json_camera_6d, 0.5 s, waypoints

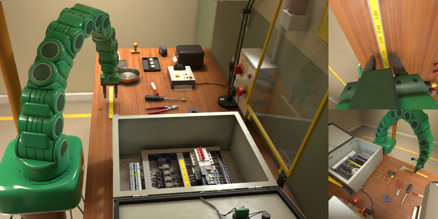R -288 -77 1785, -5 83 56, 99 -4 14, 47. Camera 1007, 5 -82 -57
{"arm": {"position": [-0.288, -0.077, 1.785], "rotation": [-0.137, -0.560, 0.817, 0.989, -0.036, 0.142], "gripper": 0.047}}

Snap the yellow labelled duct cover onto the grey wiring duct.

{"arm": {"position": [-0.290, -0.051, 1.801], "rotation": [-0.137, -0.565, 0.814, 0.990, -0.042, 0.137], "gripper": 0.047}}
